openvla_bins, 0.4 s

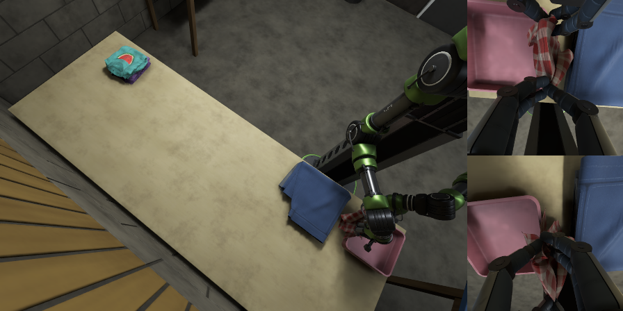R 544 332 973, -5 31 95, -79 -59 15, 0, tips 0 -9 144, 12 1 146, -12 4 147. L 610 246 977, -21 50 84, -80 -58 15, 0, tips 0 6 144, 12 -3 146, -12 -4 146. Base. Camera 1113, 8 -35 -93

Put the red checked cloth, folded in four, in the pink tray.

141 142 135 134 120 131 0 128 128 128 128 128 128 128 128 128 143 143 136 127 130 129 0 128 128 128 128 128 128 128 128 128 128 128 128
